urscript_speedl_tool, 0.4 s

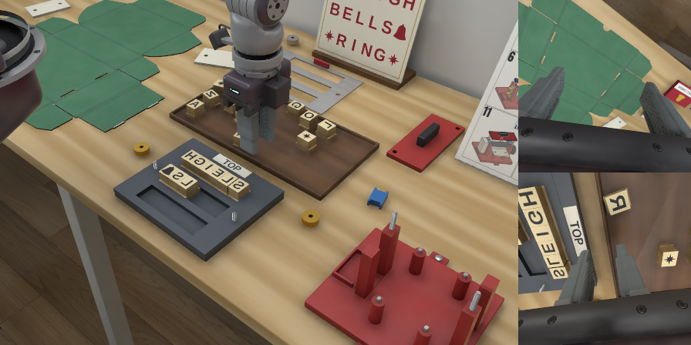R -7 534 686, -1 100 -1, 64 2 77, 30. L -503 344 932, 0 100 0, -95 0 30, 94. Base. Camera 1396, -1 66 75, 100 1 0

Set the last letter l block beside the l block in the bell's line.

speedl(in_tool([-0.053, 0.162, 0.000, 0.00, 0.00, -1.76]), a=5) # right
rq_move(174) # right
speedl(in_tool([0.000, 0.000, 0.000, 0.00, 0.00, 0.00]), a=5) # left
rq_move(0) # left
set_base([0.000, 0.000, 0.000])
